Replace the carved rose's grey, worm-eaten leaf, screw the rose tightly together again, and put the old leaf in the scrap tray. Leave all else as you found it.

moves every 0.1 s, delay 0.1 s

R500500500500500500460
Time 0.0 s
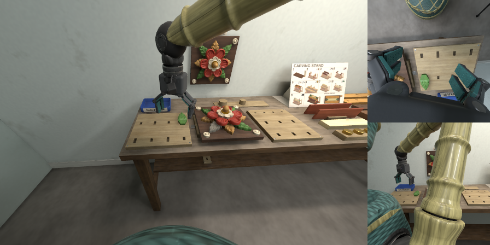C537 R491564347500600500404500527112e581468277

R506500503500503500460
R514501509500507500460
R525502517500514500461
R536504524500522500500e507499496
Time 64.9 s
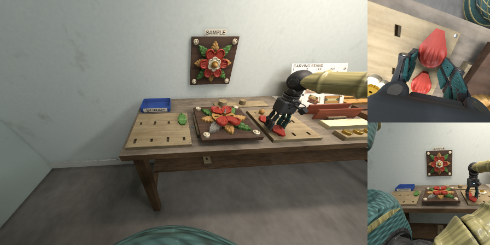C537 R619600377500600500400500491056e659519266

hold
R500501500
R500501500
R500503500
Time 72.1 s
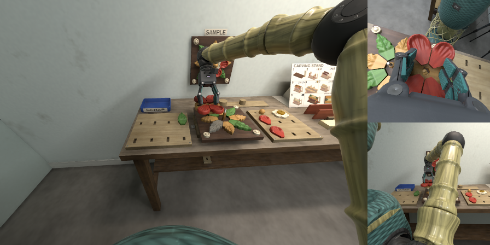C537 R526571383506577436400500490064e575501316

R450508495e472504508
R450508495e471506508
R450508496
R450509496e474512509
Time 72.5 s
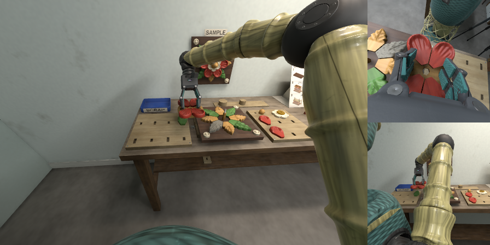C537 R504575381507576436400500490064e563503320

R450508495e475513510
R451508495e472512508
R452510495e470512507
R456513496
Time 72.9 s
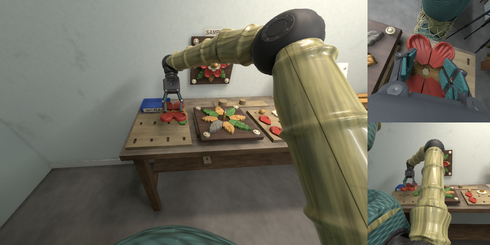C537 R482579379507576436400501490064e550508323

R466518497
R477523497
R489528498
R496529500
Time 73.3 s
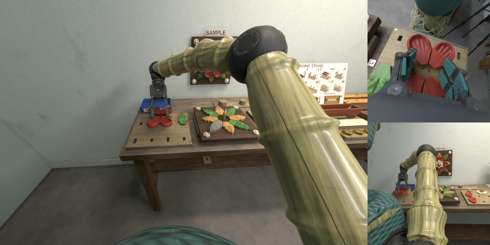C537 R467587377507576436400501490064e539514326

R499524500
R500517500
R501508500
hold
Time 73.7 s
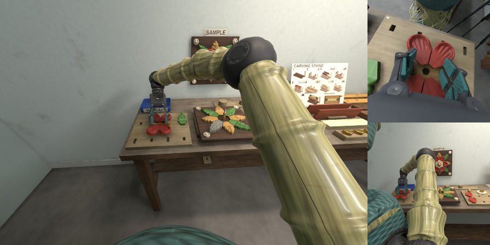C537 R466597377506576436400500491064e538518328

hold
R500501500500500500510
R500501500500500500509
hold
